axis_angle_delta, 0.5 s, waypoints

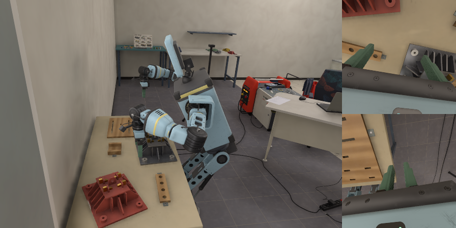R 440 -351 1011, 1 1 -100, 26 -97 -1, 22. L 376 451 999, 0 -1 -100, 26 -97 1, 110. Base. Camera 231 1539 1677, -1 -92 -40, -100 -1 5

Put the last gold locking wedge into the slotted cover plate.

right position: 0.0 0.0 0.0
left position: 0.4 5.5 0.6; rotation: 0.97 -0.18 0.15 0.8
base: 0.0 0.0 0.0
